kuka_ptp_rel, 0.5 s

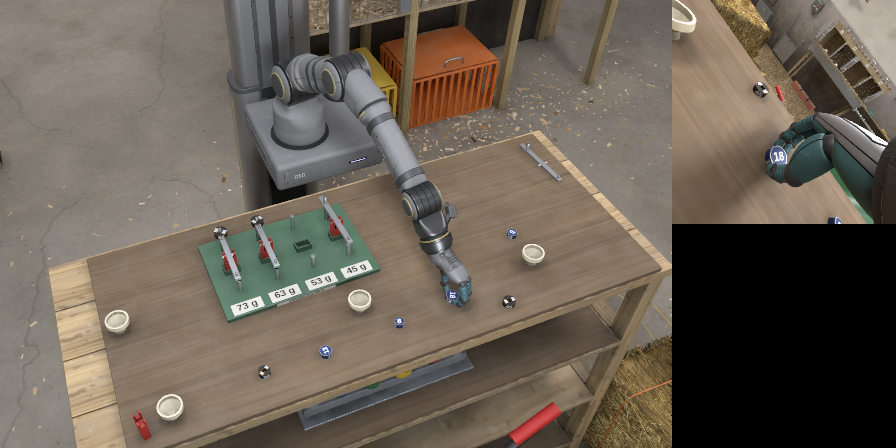R joints -9 51 -1 67 8 25 -11, 669 113 26, 0 0 -100, 97 23 0, 22, tips 13 23 104, 20 57 105, 6 58 105. Torso joints 533. Base. Camera 1423 -440 1160, -65 26 -72, 37 93 -1

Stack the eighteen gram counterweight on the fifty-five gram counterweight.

PTP_REL {A1 0.42, A2 -2.15, A3 0.12, A4 1.13, A5 0.00, A6 1.03, A7 -0.31}
GRIP(6.5)
SET_thumb({thumb_x 0.2, thumb_y -1.2, thumb_z 0.7})
SET_middle({middle_x -0.7, middle_y 0.6, middle_z 0.6})
